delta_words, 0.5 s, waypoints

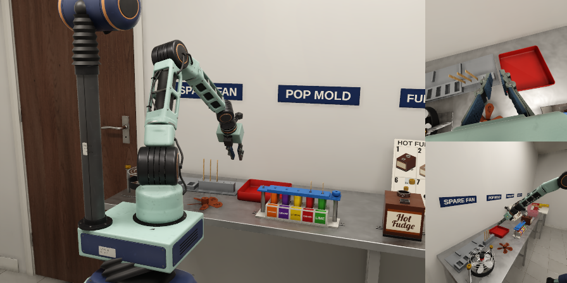R 102 423 1756, 20 75 63, 95 0 -31, 23. Base. Camera 615, 0 20 98, 100 0 0

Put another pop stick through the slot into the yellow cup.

R left 80 down 18 away 83 tipnear 1 ccw 1 B500500500
